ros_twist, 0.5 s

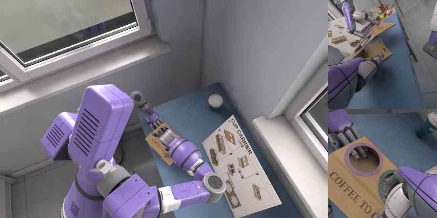R 353 -56 59, -48 -5 -88, 87 9 -48, 25, tips 16 5 125, 21 44 115, 5 44 116, -12 45 114. L 427 158 -24, 2 -13 -99, 6 99 -13, 29, tips 55 -104 74, 27 -143 97, 4 -153 102, -17 -143 100. Base. Camera 164 -386 1276, 26 39 -88, 68 -72 -12

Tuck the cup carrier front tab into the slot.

right_twist: {linear: {x: 0.000, y: 0.000, z: 0.000}, angular: {x: 0.00, y: 0.00, z: 0.00}}
right_gripper: {position: 0.007}
right_thumb: {thumb_x: 0.000, thumb_y: 0.000, thumb_z: 0.000}
right_index: {index_x: 0.000, index_y: 0.000, index_z: 0.000}
right_middle: {middle_x: 0.000, middle_y: 0.000, middle_z: 0.000}
right_ring: {ring_x: 0.000, ring_y: 0.000, ring_z: 0.000}
left_twist: {linear: {x: 0.000, y: 0.000, z: 0.000}, angular: {x: 0.00, y: 0.00, z: 0.00}}
left_gripper: {position: 0.015}
left_thumb: {thumb_x: 0.000, thumb_y: 0.000, thumb_z: 0.000}
left_index: {index_x: -0.003, index_y: 0.000, index_z: 0.000}
left_middle: {middle_x: 0.000, middle_y: 0.000, middle_z: 0.000}
left_ring: {ring_x: -0.002, ring_y: 0.000, ring_z: -0.004}
cmd_vel: {linear: {x: 0.000, y: 0.000}, angular: {z: 0.000}}
